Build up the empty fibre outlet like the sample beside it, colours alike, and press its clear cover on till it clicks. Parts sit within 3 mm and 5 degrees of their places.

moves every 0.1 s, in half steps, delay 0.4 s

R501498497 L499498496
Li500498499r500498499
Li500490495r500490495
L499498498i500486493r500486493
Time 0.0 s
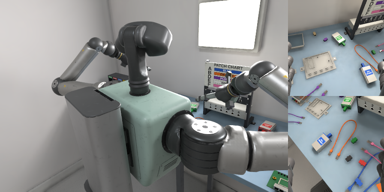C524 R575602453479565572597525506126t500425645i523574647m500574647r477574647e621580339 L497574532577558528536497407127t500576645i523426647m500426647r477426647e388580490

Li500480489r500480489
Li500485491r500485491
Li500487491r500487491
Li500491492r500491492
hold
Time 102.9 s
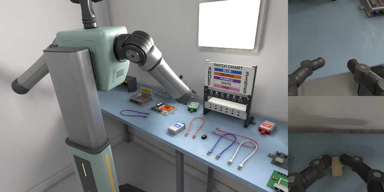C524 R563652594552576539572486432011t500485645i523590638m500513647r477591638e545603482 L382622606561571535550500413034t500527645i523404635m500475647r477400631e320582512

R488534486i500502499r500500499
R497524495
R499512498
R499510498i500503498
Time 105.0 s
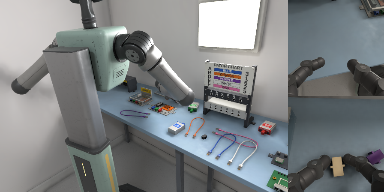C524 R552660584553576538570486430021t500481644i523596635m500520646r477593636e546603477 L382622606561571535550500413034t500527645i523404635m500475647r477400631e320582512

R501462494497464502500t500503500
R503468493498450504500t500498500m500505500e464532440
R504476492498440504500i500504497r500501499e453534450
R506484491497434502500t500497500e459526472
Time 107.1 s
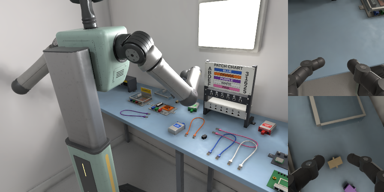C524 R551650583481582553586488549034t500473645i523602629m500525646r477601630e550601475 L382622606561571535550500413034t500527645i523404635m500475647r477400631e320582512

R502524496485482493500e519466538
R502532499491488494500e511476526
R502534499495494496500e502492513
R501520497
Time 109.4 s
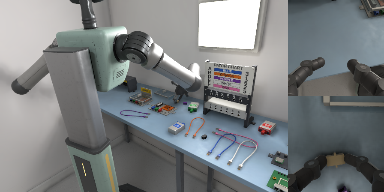C524 R552660582479593531571493570024t500478645i523593637m500520646r477594636e559588487 L382622606561571535550500413034t500527645i523404635m500475647r477400631e320582512

R429474408501504502500i500499501r500505496e540460424
R425494401498504501500e521482425
R427510405498504501500e506498428
R438522417i500502498e497508436
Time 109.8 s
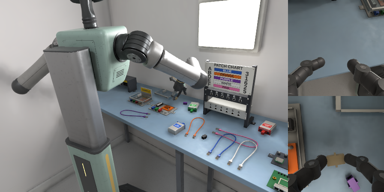C524 R546648574480593532572491569024t500478645i523593637m500520646r477590639e568580476 L382622606561571535550500413034t500527645i523404635m500475647r477400631e320582512

R449528433501502502500e490516446
R464530454
R481528472i500498501r500505496
R493518486498500501500
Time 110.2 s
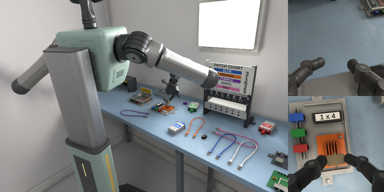C524 R531647556481593533574492567024t500478645i523593637m500520646r477591639e571577464 L382622606561571535550500413034t500527645i523404635m500475647r477400631e320582512

hold
hold
R499498498
hold
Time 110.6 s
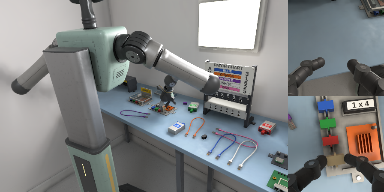C524 R523654545481592533575492566024t500478645i523594636m500520646r477591639e569580455 L382622606561571535550500413034t500527645i523404635m500475647r477400631e320582512

hold
R512488489
R526480477
R540492463
R548510457
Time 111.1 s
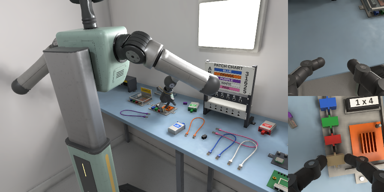C524 R523654545481593533575493566024t500478645i523592637m500520646r477591638e569580455 L382622606561571535550500413034t500527645i523404635m500475647r477400631e320582512

R541520467
R524524479
R510524490
R501518497
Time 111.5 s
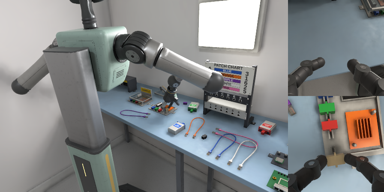C524 R531653538481593532575493566024t500478645i523592637m500520646r477591638e571574447 L382622606561571535550500413034t500527645i523404635m500475647r477400631e320582512

R498514497
R501510497
R499506498
hold
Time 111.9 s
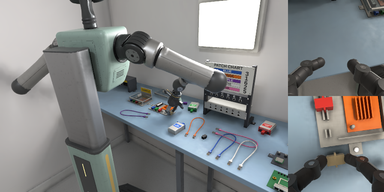C524 R534658536480593533575493566024t500478645i523592637m500520646r477591638e571573444 L383622606561571535550500413034t500527645i523404635m500475647r477400631e320582512

R499500498
hold
R500496500
R495478503i500499501
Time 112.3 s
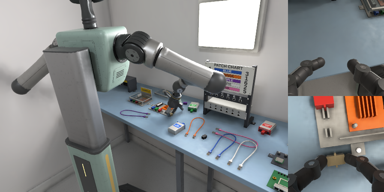C524 R534660535481593533575493566024t500478644i523592637m500520647r477591638e570574444 L382622606561571535550500413034t500527645i523404635m500475647r477400631e320582512

R487458509502500499500
R465460524
R447476539
R450496537
R467510525
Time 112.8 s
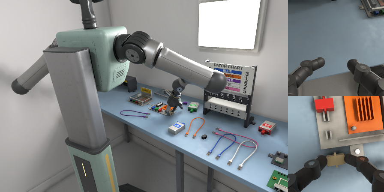C524 R533655537481592533575492566024t500478645i523592638m500520647r477591638e571573445 L383622606561571535550500413034t500527645i523404635m500475647r477400631e320582512

R485510510
hold
R501500497
hold
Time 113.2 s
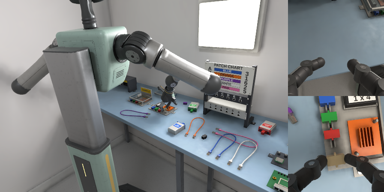C524 R523654544481593533575492566024t500478645i523591638m500520647r477591638e569580454 L382622606561571535550500413034t500527645i523404635m500475647r477400631e320582512

hold
hold
R502502499498500501500
R502506499497500502500
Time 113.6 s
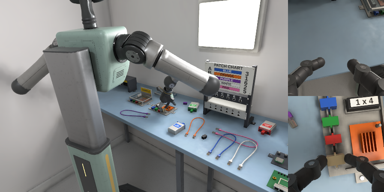C524 R523654545481592533575492566024t500478645i523591638m500520647r477591638e568581455 L382622606561571535550500413034t500527645i523404635m500475647r477400631e320582512

R501506497
R501504497
R501506497
R499508498
R499510498
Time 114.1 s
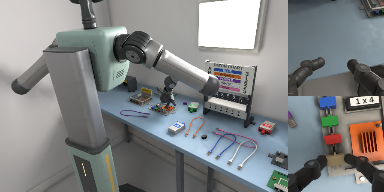C524 R523655545480593531575494566024t500478645i523591638m500520647r477591638e568581455 L382622606561571535550500413034t500527645i523404635m500475647r477400631e320582512

R501512497
hold
hold
hold
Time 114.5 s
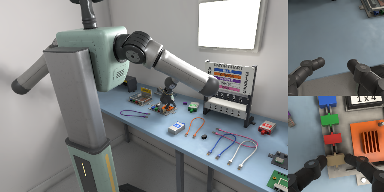C524 R523657545480593531575494566024t500478645i523591638m500520647r477591638e567582455 L382622606561571535550500413034t500527645i523404635m500475647r477400631e320582512

Rt500502500m500497499r500503498 L527498501t500496500i500494494m500504500r500498498
R499498498t500500499m500499500r500501500 L555498506500498500500t500494500m500505500
Rt500499500m500501500 L578498519501496502500m500505500
L598498532501496502500t500498499m500502499
